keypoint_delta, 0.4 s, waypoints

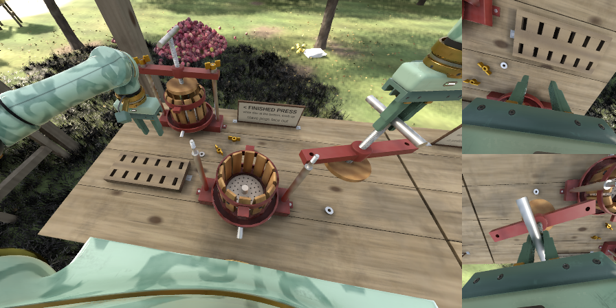R 341 242 256, 0 100 -1, -100 0 -5, 18. L -266 388 378, 1 100 0, -99 1 14, 42. Base. Head 9 54. Camera 1367, 0 81 59, 100 0 0

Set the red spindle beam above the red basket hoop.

R368431528482500497517500506 L499500499501500500501500500 B500500500 E499500
